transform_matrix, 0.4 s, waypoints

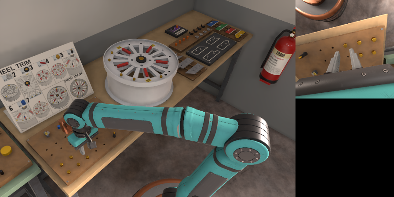R 429 213 61, 1 -1 -100, -10 99 -1, 28. Base. Camera -105 459 919, 48 -53 -70, -69 -72 8
matrix: -0.995 -0.103 0.006 0.429 -0.103 0.995 -0.011 0.213 -0.004 -0.011 -1.000 0.061; gripper: 0.028
base: 0.000 0.000 0.000

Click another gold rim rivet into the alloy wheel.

matrix: -0.995 -0.101 0.003 0.425 -0.101 0.995 -0.002 0.219 -0.003 -0.002 -1.000 0.038
